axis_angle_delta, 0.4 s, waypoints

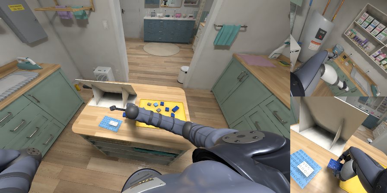R 523 -60 109, 12 24 -96, 90 -43 0, 16, tips 15 25 124, 15 66 125, 7 45 63, -10 43 56, -22 41 51. L 414 561 569, 89 35 -29, 38 -93 4, 96, tips 15 12 123, 21 -106 124, 4 -106 125, -13 -107 122, -28 -104 102. Base. Head -23 47. Camera 124 -30 705, 63 -26 -74, -38 -92 0

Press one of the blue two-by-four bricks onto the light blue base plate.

right position: 4.9 14.3 -3.0; rotation: -0.02 0.01 -1.00 13.4; gripper: 0.0; thumb: 0.1 1.5 -0.4; index: 0.2 -1.4 -0.4; middle: 0.0 0.0 0.0; ring: 0.0 0.0 0.0; little: 0.1 -0.1 0.1
left position: 0.0 0.0 0.0
base: 0.0 0.0 0.0
